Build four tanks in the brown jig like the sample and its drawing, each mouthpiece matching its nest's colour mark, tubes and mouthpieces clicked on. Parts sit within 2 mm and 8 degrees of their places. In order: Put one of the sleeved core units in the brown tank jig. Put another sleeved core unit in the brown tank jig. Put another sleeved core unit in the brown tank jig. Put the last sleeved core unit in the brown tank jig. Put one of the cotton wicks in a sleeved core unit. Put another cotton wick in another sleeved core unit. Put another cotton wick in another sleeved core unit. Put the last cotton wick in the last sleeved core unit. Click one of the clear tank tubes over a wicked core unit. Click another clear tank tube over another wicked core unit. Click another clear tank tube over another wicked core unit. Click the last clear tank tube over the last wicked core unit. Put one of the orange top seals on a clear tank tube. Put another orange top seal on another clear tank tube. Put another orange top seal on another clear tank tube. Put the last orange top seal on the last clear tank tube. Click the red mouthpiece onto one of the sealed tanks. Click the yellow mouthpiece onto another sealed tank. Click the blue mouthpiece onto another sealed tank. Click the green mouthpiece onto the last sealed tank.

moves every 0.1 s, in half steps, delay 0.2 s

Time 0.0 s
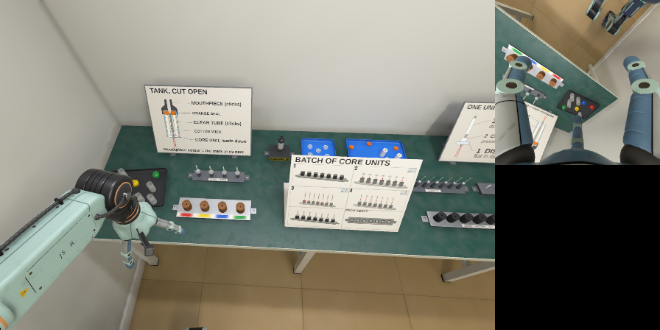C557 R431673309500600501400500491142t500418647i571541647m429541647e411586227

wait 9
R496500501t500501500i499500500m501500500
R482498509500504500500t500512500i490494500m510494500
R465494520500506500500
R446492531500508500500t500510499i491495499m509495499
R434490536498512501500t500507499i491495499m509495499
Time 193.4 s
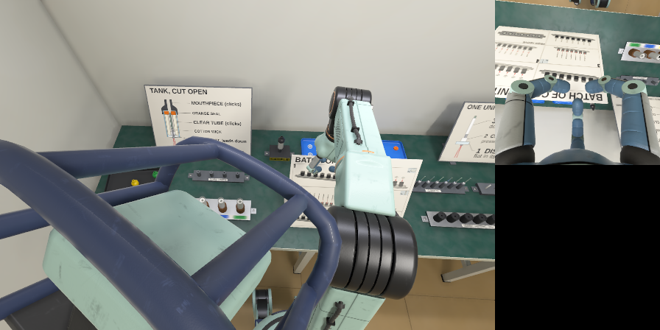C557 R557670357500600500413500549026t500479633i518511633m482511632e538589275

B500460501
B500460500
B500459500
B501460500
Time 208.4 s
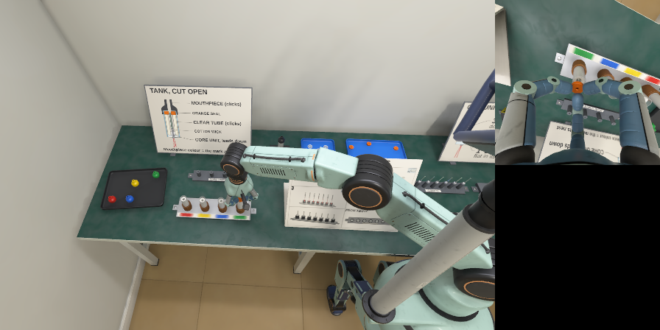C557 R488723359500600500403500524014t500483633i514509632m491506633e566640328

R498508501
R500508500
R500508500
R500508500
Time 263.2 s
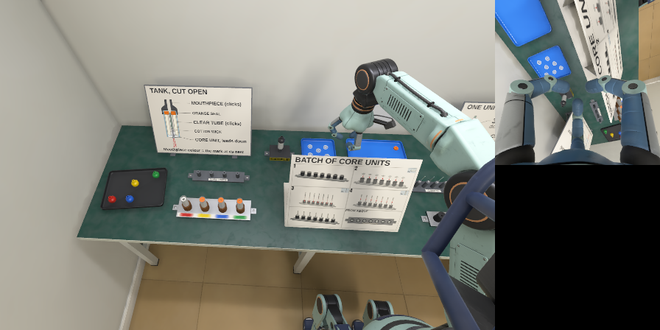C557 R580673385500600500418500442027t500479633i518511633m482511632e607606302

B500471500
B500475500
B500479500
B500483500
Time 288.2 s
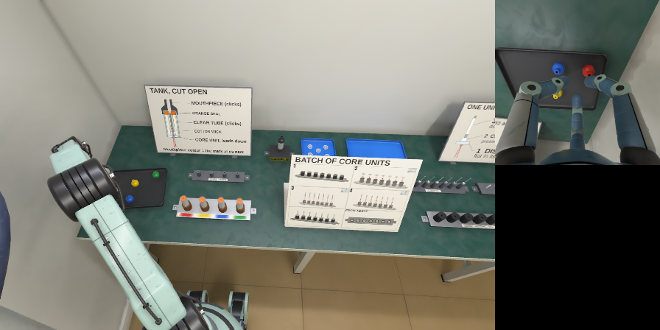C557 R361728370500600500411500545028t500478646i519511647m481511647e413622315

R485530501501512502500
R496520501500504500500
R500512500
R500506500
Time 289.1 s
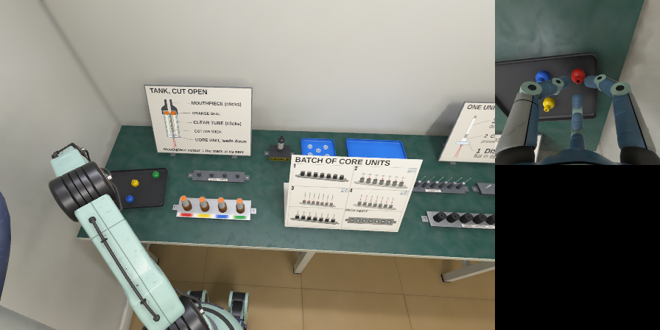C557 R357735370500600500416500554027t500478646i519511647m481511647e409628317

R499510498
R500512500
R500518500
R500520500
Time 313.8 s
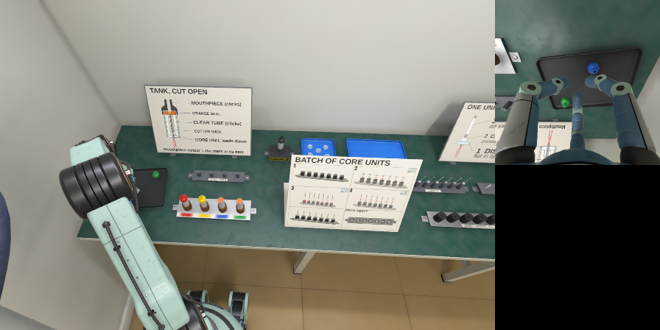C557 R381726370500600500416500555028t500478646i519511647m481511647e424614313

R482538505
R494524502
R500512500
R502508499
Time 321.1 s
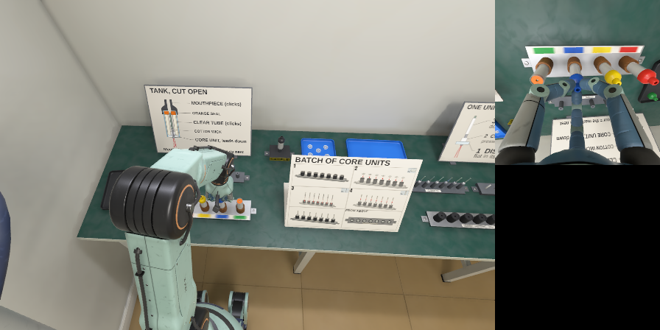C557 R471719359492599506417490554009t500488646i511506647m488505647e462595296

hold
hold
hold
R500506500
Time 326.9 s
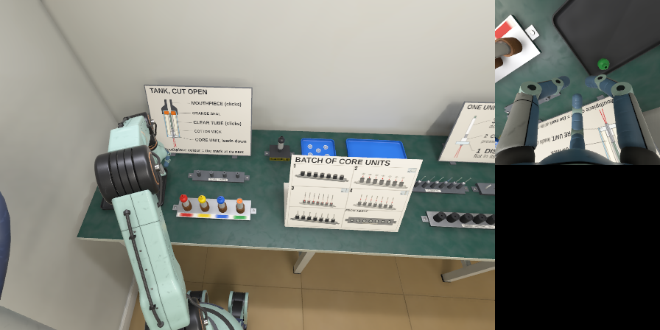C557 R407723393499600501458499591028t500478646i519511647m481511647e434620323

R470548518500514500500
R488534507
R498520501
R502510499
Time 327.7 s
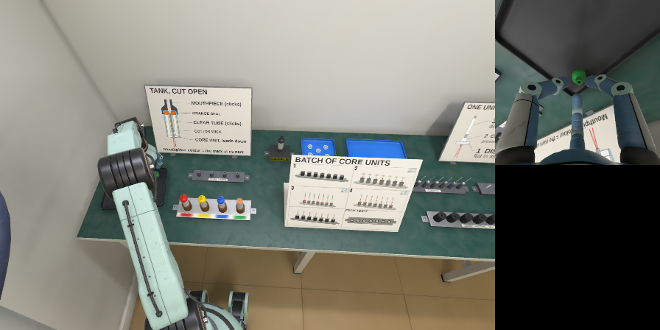C557 R397736398500600500469500595028t500478646i519511647m481511647e429630329

hold
R499504503
R497508503
R499514503
R500518500
R500518500
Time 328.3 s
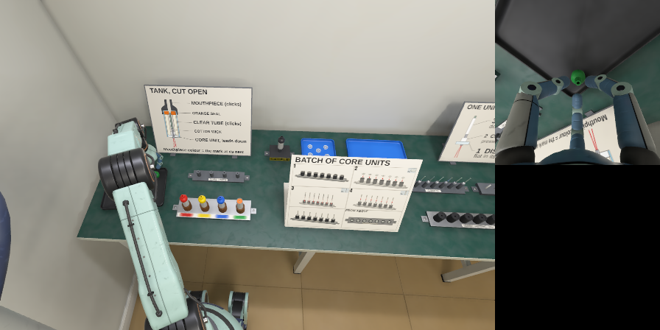C557 R397737399500600500469500595028t500478646i519511647m481511647e428632330

R500516500
R500512500
hold
R500502500
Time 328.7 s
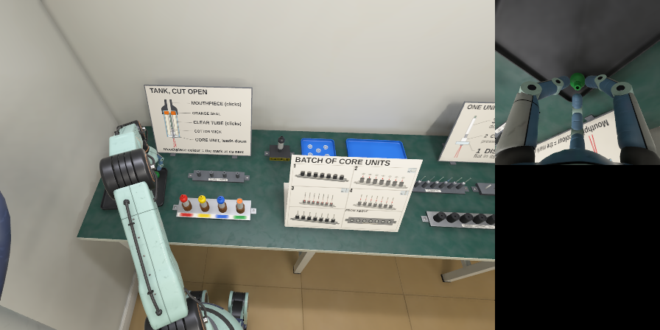C557 R397741399500600500469500595028t500478646i519511647m481511647e428633331

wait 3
Rt500504500i496497500m505498500
hold
Rt500504500i496497500m505497500
Rt500504500i495497500m505497500
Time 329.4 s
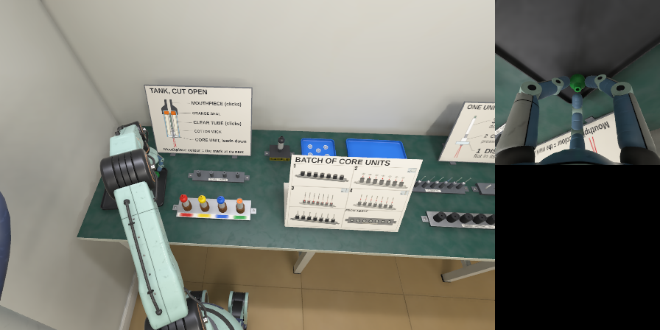C557 R397741399500600500469500595024t500480646i517510647m483510647e428633331

Rt500504500i495498500m505497500
Rt500504501i495498500m505497500
Rt500504501i495497500m505497500
Rt500505500i497498500m501499499
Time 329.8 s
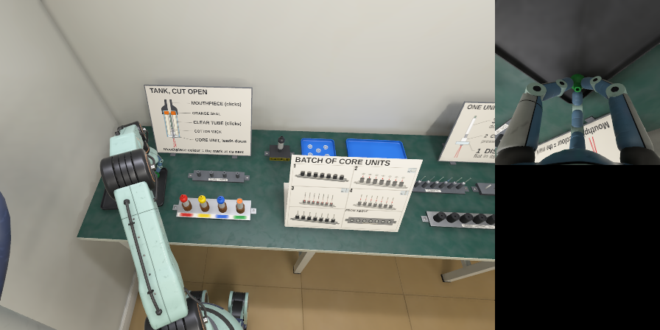C557 R397741399500600500469500595012t500485646i512507647m489507647e428633331

Rt500503498i495497497m505497497
Rt500505496i492495494m509495494
R500494500t500503497i494496496m507496496
R502478499i494497497
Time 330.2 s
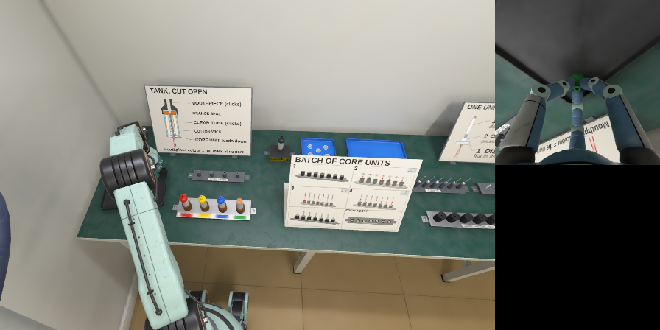C557 R397741399500600500469500595010t500487647i511506647m489506647e428633331

R511456494i494498497m506497497
R527436487
R548432480
R568436470
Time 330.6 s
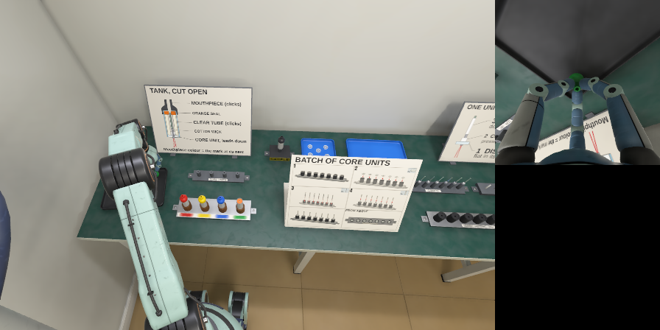C557 R399734398500600500469499595009t500486646i511506647m490505647e430627328

R580446463
R588454460t500504499i493497497m507497497
R590462460t500505498i493497496m508496496
R591468459i492497496
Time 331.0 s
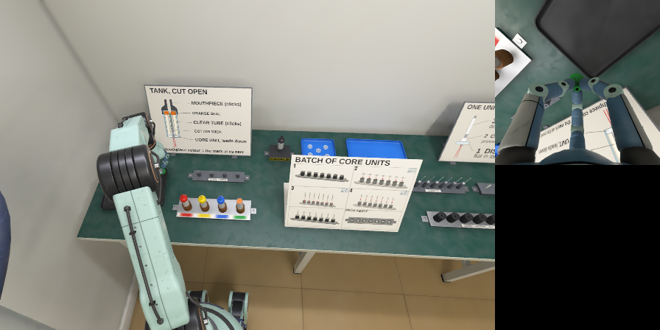C557 R414721391499600501469499595009t500486646i511506647m490505647e440613319

R593472458
R595474458
R593478458
R594482456
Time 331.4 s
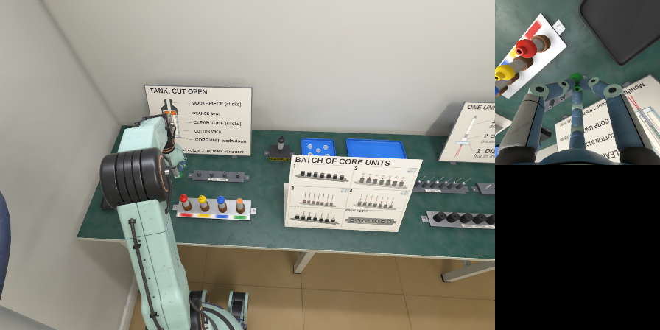C557 R434714382499600501469499595009t500487646i511506647m490505647e450603309

R594486456
R595488458
R595490458
R595492458
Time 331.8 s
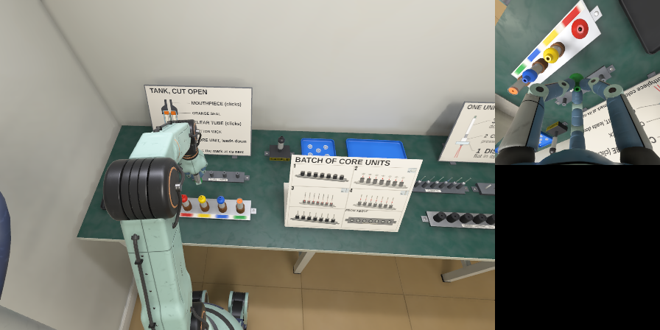C557 R455710373499600501469499595009t500487646i511506647m490505647e457597300

R595498458
R595506458
R585514464
R566524471
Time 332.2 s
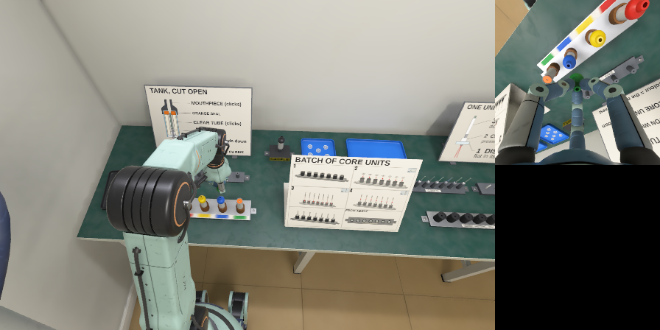C557 R476710363499600501469499595009t500487646i511506647m490505647e462594295

R540528483
R517524494t500504498i493497496m507497496
R504516499i494497497m506498497
R500510500t500503498i494498497
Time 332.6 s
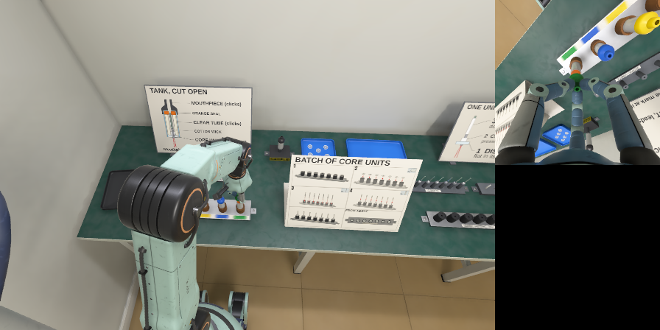C557 R489714358500600501469499595009t500487646i511506647m490505647e465596296

Rt500503499
hold
hold
hold
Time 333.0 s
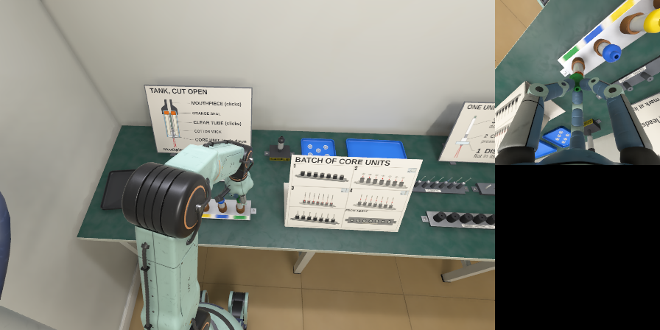C557 R489716358500600500469500595009t500487646i511506647m490506647e466596297

hold
hold
R497506499506500504500
R495510498513500506500
R497510497
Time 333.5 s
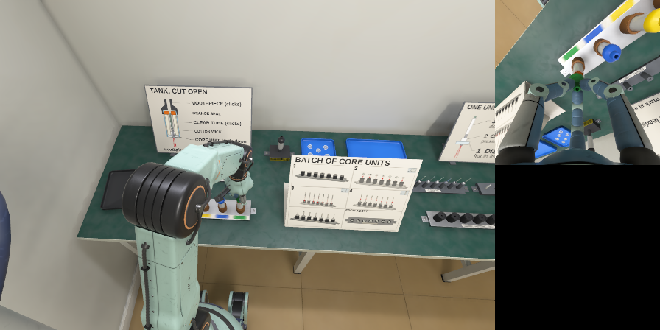C557 R489717358499600502469498595009t500487646i511506647m490506647e466596297

R499510498
R500512500
R500512500
R500510500
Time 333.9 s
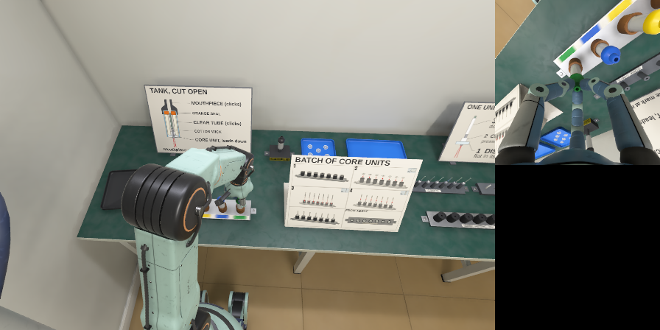C557 R488719358498600506469494595009t500487646i511506647m490506647e466596296

R500508500
R500506500
hold
Rt500504498i493497497m507497497
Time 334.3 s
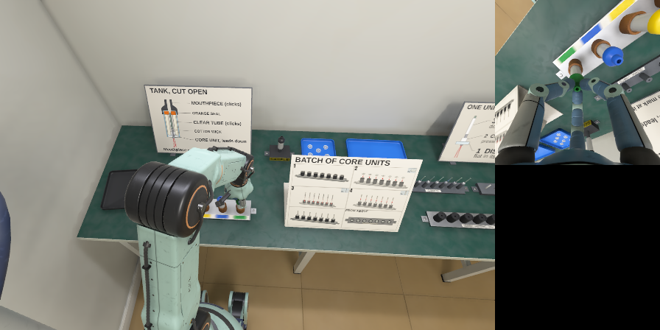C557 R488721358498600506469493595009t500487646i511506647m490506647e466596297

Rm508497496
Rt500505497i492496496m508496496
Rt500505498
Rt500506497i490495495m510495495
R500506500t500509496i487494493m513494493
R500508500
R500510500t500505498i492495496m509495496
R500512500i493496496m508496496
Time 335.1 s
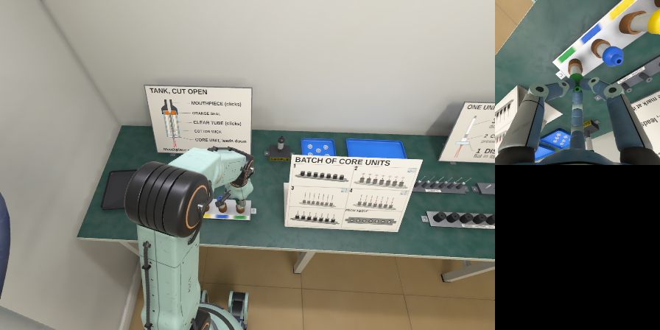C557 R488721358498600506469493595008t500487646i511506646m490506647e466596297

hold
hold
hold
R499512498
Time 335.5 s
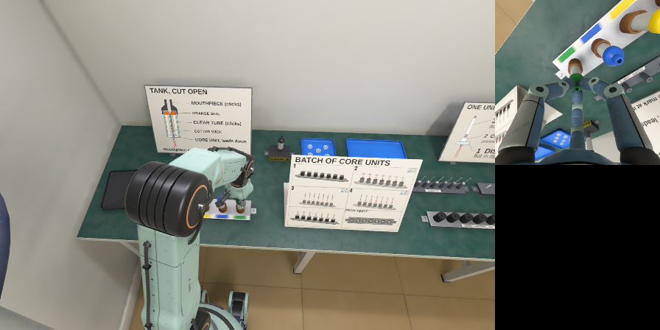C557 R488721358498600507469493595009t500487646i511506646m490505646e466596298

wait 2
R499508498
R499502498
R500498500
R500494500
R500492500t500506497i491495495m510494494
R500492500t500507497i490494495m511493494
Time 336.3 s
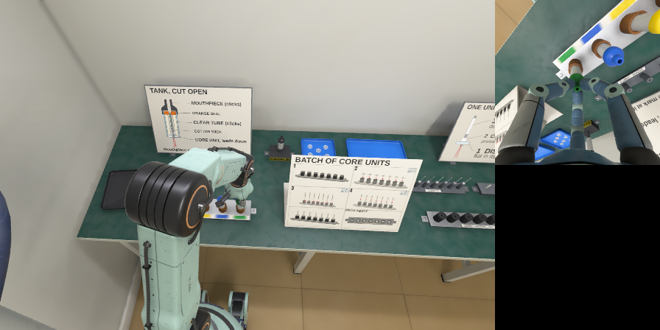C557 R488721358498600506469494595009t500487646i511506646m490506647e466596297

Rt500508496i489494494m512493493
R500498500t500506497i491495496m509494495
hold
hold
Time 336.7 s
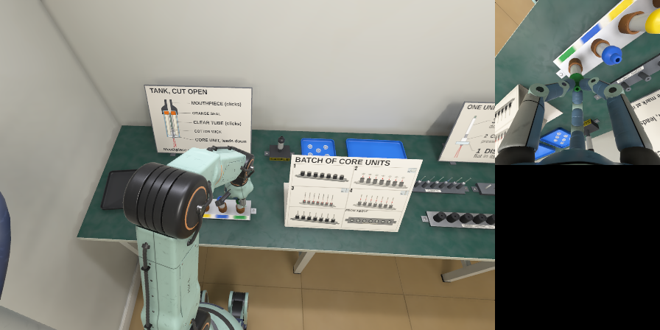C557 R488719358498600506469494595008t500487646i511506646m491505647e466596297

Ri491495495
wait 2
R500504500
R500508500
R500508500
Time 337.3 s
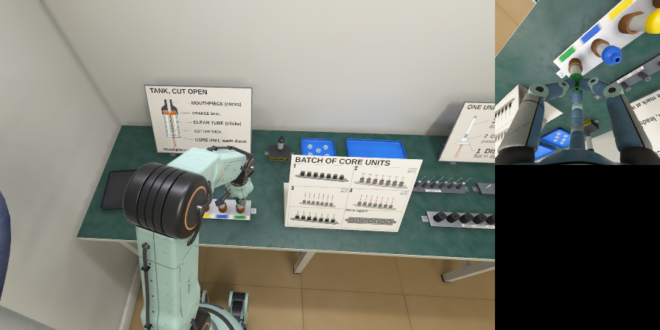C557 R488719358498600506469494595008t500487646i510506646m490505647e466596297

R500506500
R499504498
hold
Rt500507497i490494495m511494494
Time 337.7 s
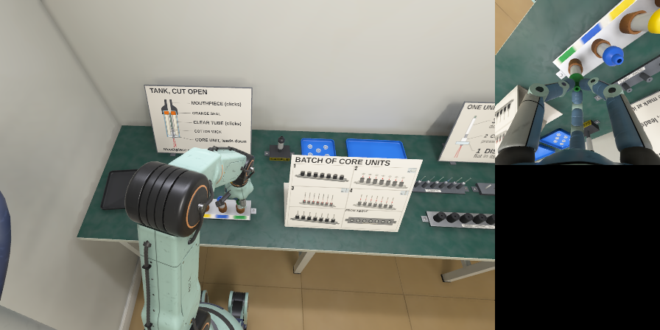C557 R488721358498600506469494595008t500487646i510506646m490505647e466596298

Rt500508496i489494493m512494493
Rt500509495i488493492m513493492
hold
Rt500507497i491495495m510495495
Rt500502499i497498498m503498498
Rt500499500i501501500m499501500
Rt500497500i503502500m497502500
Rt500495500i504503500m495502500
Rt500482500i515509500m484509500
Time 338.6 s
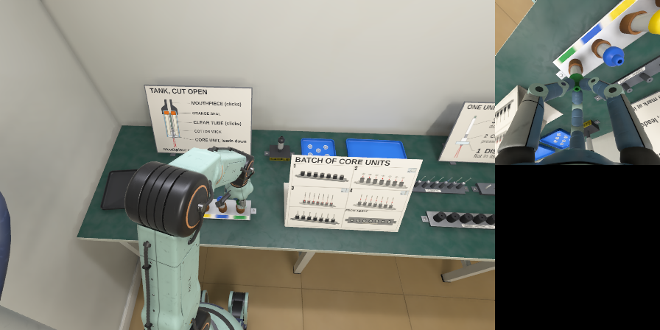C557 R488721358498600506469494595010t500486646i511506646m489506647e466596298

Rt500480500i518511500m481511500
hold
Rt500494500
hold
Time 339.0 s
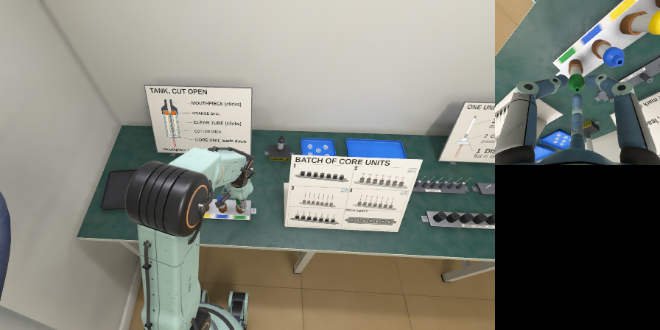C557 R488721358498600506469494595046t500467646i526515646m474515647e466596298

R500496500
R500478500
R499460503500496500500
R493446505499484498500
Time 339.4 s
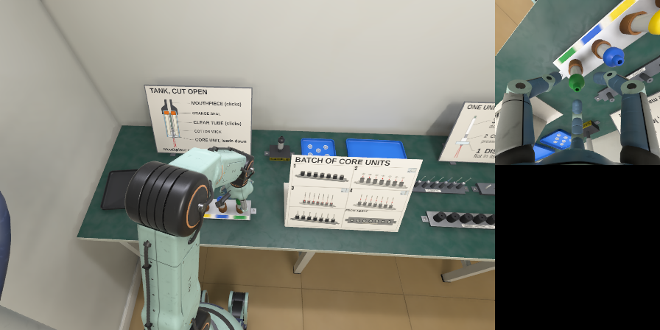C557 R488720358498600506469494595056t500464646i531518646m469518647e466596296

R488442507499472498500
R480444510497466499500
R473446513496464500500
R468448517497464497500
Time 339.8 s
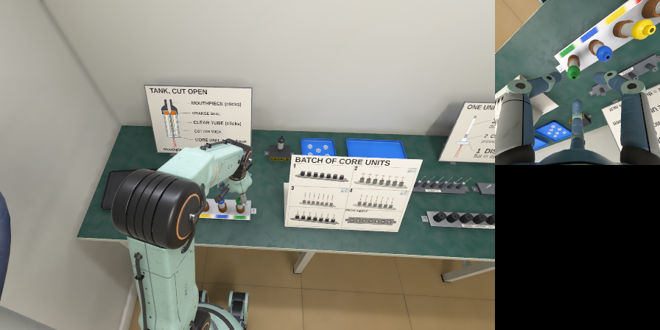C557 R486708359498600505455494589056t500464646i531518646m469518647e463593290

R467450519497464497500
R466452517497466499500
R462454519497466499500
R460460519497468499500
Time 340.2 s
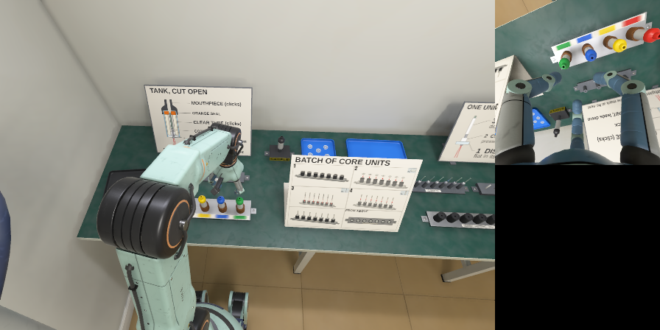C557 R479697362499600502433498574056t500464646i531518646m469518647e460591287

R462468519497470499500
R477488513498480501500
R491508505498492501500
R498512501
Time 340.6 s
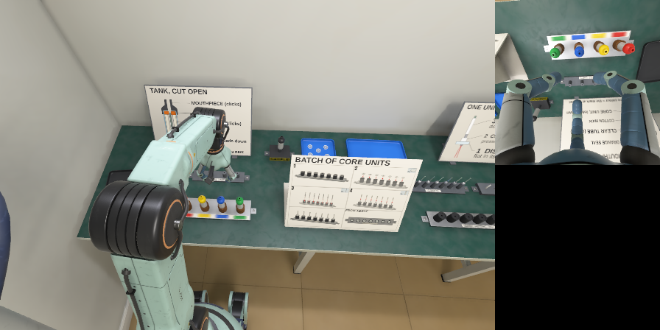C557 R471689366500600500417500556056t500464646i531518646m469518647e459591287

R500508500
hold
R500500500
hold
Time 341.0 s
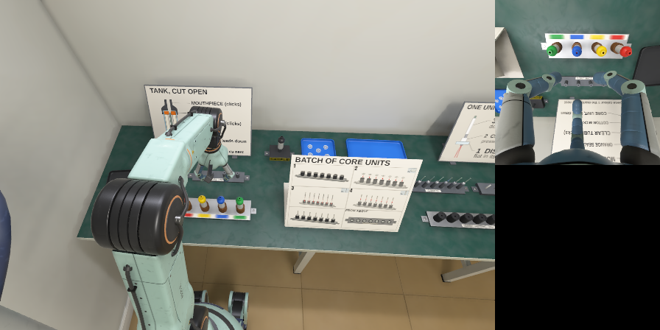C557 R470691366500600500416500555056t500464646i531518646m469518647e459592288

hold
hold
hold
hold
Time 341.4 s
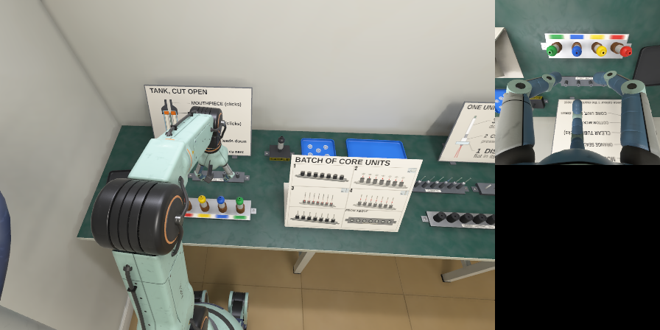C557 R470691366500600500416500555056t500464646i531518646m469518647e459592288

hold
hold
hold
hold
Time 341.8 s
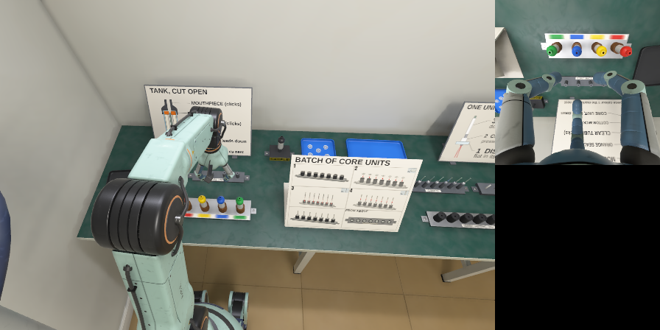C557 R470691366500600500416500555056t500464646i531518646m469518647e459592288

done
